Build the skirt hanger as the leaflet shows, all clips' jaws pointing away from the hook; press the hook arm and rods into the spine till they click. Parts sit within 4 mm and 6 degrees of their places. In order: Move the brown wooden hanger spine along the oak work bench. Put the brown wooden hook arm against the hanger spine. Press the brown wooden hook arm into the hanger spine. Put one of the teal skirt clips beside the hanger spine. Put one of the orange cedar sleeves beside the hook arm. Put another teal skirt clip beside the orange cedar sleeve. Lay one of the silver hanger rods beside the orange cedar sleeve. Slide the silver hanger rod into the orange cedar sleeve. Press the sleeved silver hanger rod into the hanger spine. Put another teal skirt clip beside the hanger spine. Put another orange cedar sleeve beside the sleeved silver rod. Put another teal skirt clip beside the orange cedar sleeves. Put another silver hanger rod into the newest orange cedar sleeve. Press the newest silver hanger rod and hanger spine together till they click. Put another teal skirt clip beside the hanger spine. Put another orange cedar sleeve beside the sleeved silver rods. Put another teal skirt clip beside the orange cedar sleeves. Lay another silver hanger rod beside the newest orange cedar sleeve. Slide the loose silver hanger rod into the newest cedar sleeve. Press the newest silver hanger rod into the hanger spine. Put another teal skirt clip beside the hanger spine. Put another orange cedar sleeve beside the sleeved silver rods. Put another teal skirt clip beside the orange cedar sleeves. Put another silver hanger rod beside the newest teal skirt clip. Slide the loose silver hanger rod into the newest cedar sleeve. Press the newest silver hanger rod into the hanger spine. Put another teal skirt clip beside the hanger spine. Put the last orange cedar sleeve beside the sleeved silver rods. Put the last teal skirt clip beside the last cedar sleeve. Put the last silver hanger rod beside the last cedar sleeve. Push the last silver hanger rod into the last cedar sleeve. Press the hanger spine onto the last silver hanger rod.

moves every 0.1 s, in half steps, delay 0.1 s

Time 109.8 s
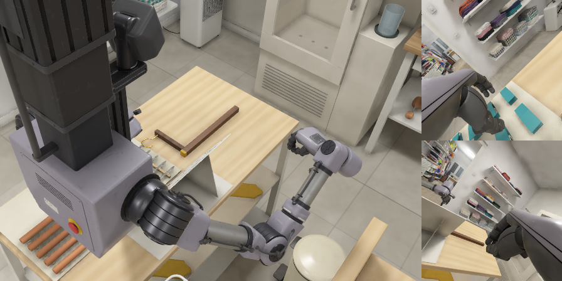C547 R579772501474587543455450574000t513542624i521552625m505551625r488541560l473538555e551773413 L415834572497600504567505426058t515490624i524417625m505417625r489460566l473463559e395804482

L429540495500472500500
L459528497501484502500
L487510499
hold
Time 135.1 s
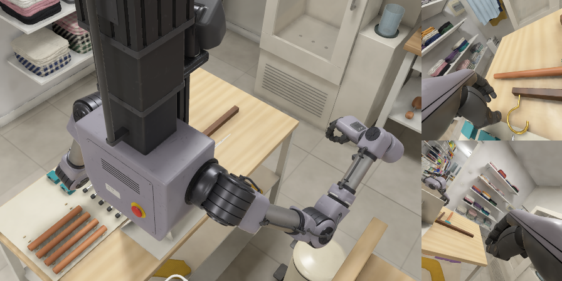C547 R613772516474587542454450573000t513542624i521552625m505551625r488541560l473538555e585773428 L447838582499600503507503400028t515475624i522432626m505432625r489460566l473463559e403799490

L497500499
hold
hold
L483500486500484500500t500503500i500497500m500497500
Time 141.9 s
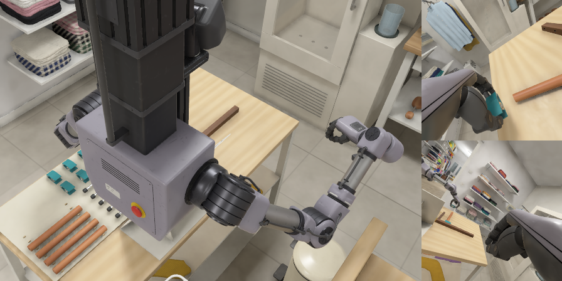C547 R613772516474587542454450573000t513542624i521552625m505551625r488541560l473538555e585773428 L440838622503600504453505412046t515484624i523423626m505423625r488458557l473461552e397784521

L515522550500530500500
L512548532500520500500
L506564513500510500500
L503546501
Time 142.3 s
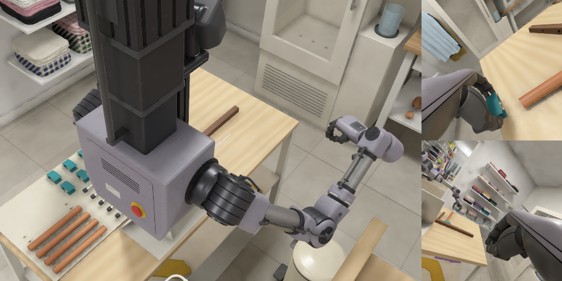C547 R613772516474587542454450573000t513542624i521552625m505551625r488541560l473538555e585773428 L443847631505600503437505423046t515484624i523423626m505423625r488458557l473461552e413781535

L500514500
L496500502503500501500
hold
hold
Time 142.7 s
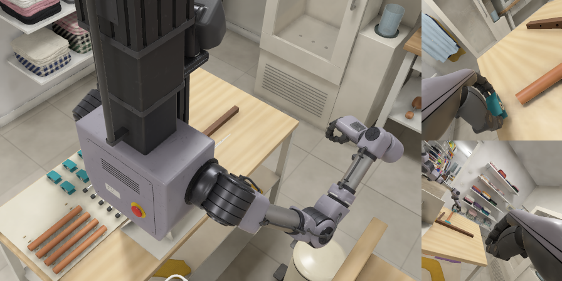C547 R613772516474587542454450573000t513542624i521552625m505551625r488541560l473538555e585773428 L443849632505600504436506423046t515484624i523423626m505423625r488458557l473461552e414781535

hold
L500500500
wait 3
L500510500
L500520500499500498500
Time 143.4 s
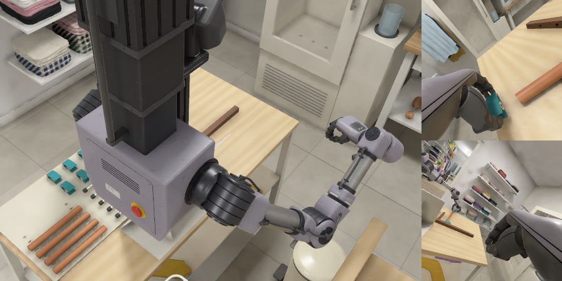C547 R613772516474587542454450573000t513542624i521552625m505551625r488541560l473538555e585773428 L443849631505600504436506423046t515484624i523423626m505423625r488458557l473461552e414781535

L500520500
L500514500
L500508500t502494499r500499500
hold
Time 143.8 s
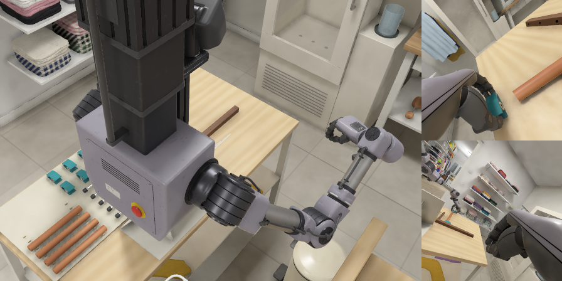C547 R613772516474587542454450573000t513542624i521552625m505551625r488541560l473538555e585773428 L443853631506600504436506423046t515484624i523423626m505423625r488458557l473461552e417781536

hold
hold
Lt500494500
hold
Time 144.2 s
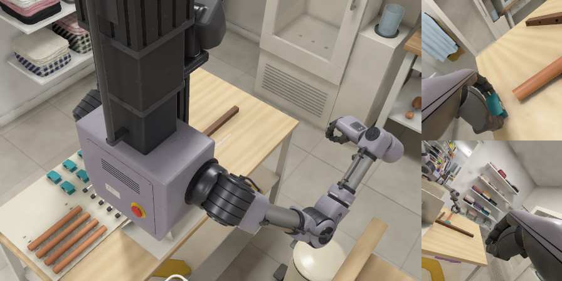C547 R613772516474587542454450573000t513542624i521552625m505551625r488541560l473538555e585773428 L443853631506600504436506423046t516484624i523423626m505423625r488457557l473461552e417781536

hold
Lt500497500i500502500m500502500
Lt500500499i500499500m500500501
Lm500499500
Lt500501500i500499500
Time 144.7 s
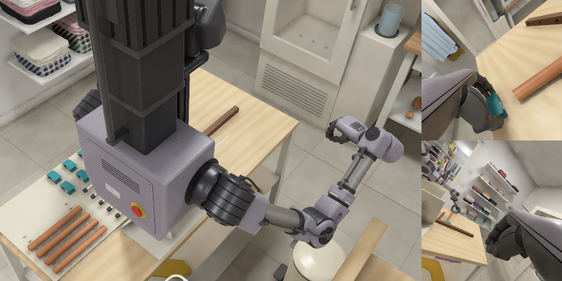C547 R613772516474587542454450573000t513542624i521552625m505551625r488541560l473538555e585773428 L443853631506600504436506423047t516484624i523422626m505422626r488457557l473461552e417781536

Lt500501500i500499500m500499499
Lt500502501i500499500m500498500
Lt501505500i500496500m500496500
Lt501505500m500496500
